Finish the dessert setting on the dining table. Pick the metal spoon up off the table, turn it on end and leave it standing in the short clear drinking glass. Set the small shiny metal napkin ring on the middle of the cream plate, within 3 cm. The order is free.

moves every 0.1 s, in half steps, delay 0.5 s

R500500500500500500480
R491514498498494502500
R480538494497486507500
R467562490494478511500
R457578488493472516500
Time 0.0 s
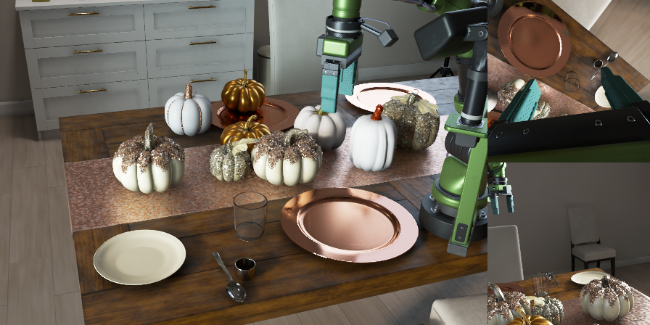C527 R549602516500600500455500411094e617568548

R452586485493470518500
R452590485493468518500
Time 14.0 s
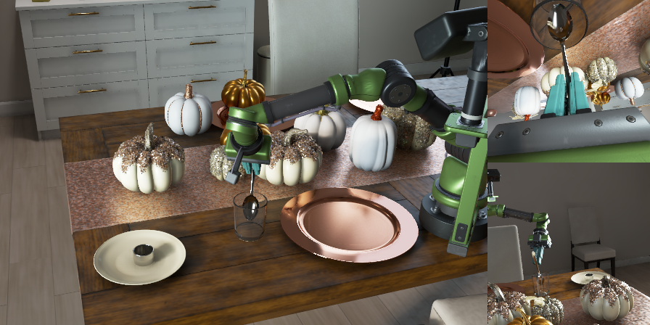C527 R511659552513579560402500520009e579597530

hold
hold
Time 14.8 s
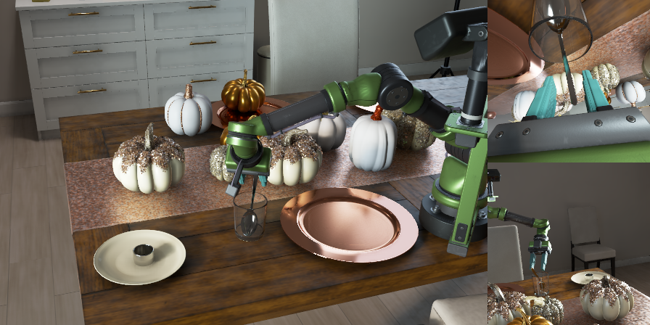C527 R511665552513578561402500520042e577599530

R492450461
R490440451
R490436449
R490438453500500500540
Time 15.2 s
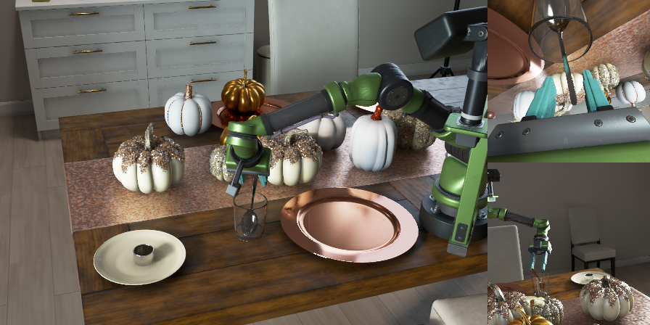C527 R511665552513578561402500520042e577599530

R492452461500500500540
R494466473500500500535
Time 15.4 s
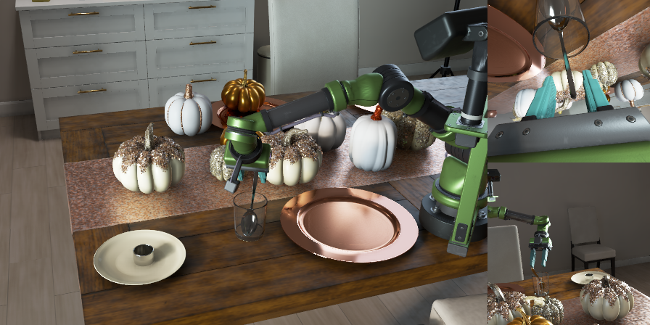C527 R510660548513578561402500520045e577599529

R497484486
hold
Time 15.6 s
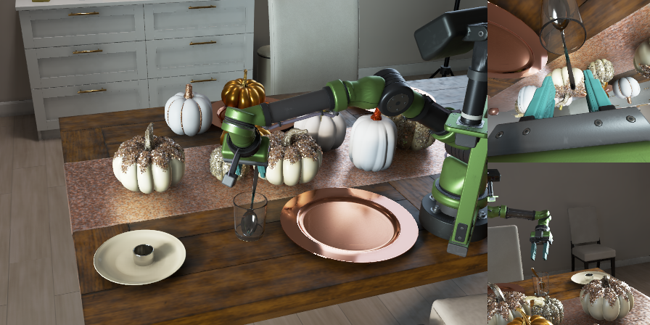C527 R509653543513579561402500520045e577601527

R500500502
hold
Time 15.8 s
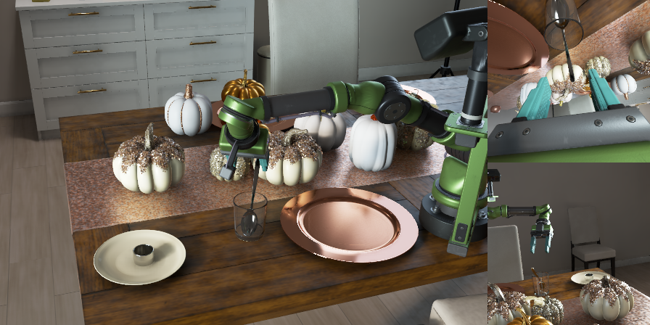C527 R508647537512579561402500520066e576604525

hold
R500500500
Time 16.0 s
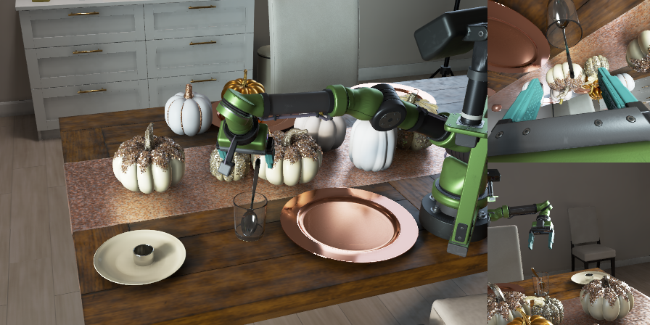C527 R507644535512579561402500520085e574608525

hold
hold
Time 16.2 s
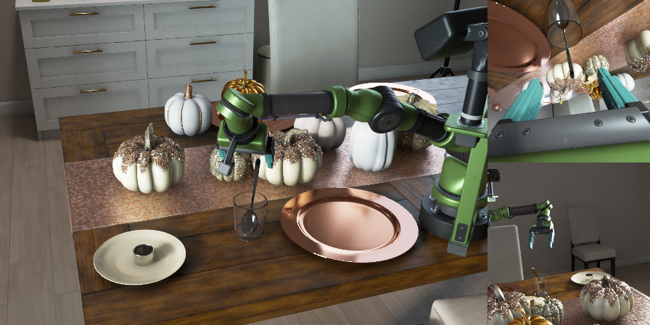C527 R507644535512579561402500520085e573609524

hold
hold
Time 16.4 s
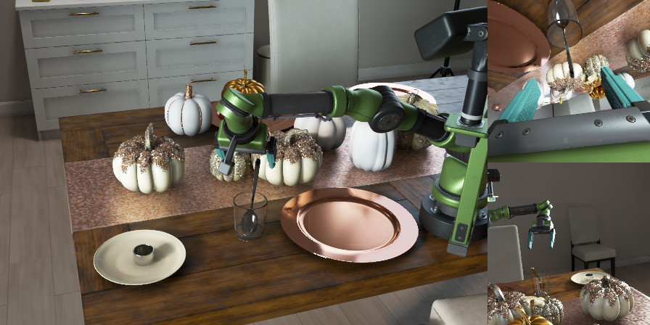C527 R507643535512579561402500520094e573609525

hold
hold
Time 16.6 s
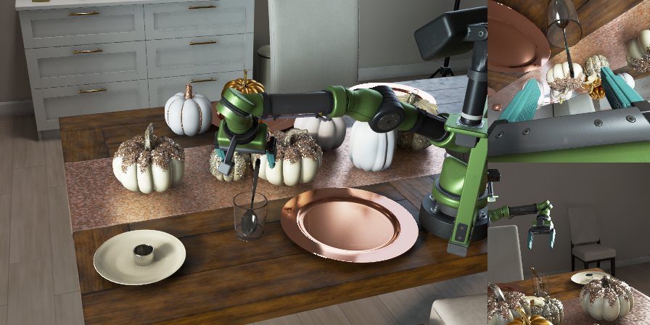C527 R507643535512579561402500520094e573609525

hold
hold
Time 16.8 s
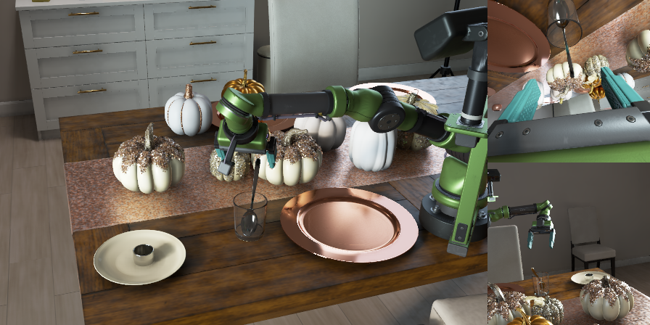C527 R507643535512579561402500520094e573609525

hold
hold
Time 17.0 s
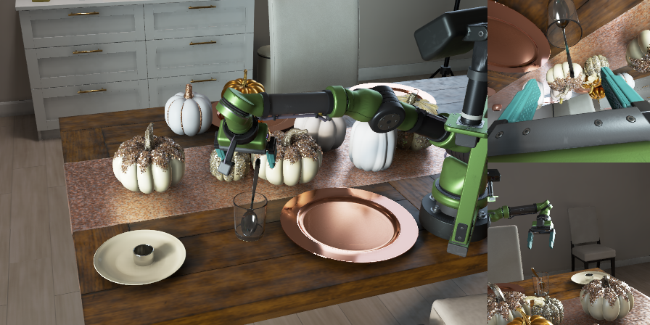C527 R507643535512579561402500520094e573609525

hold
hold
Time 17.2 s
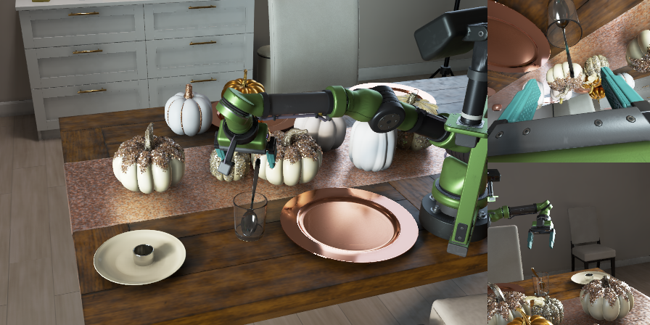C527 R507643535512579561402500520094e573609525

done
